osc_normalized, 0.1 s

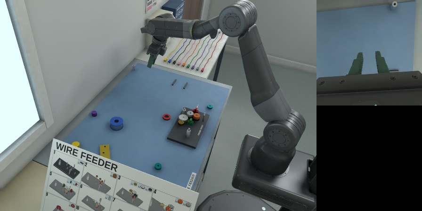R 692 -220 991, 24 1 -97, 0 -100 -1, 28. Base. Camera 253 843 1688, 26 -72 -64, -92 -39 7

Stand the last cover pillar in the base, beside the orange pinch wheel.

[0.158, -0.102, -0.030, -0.004, -0.041, 0.001, 0.49, 0.000, 0.000, 0.000]
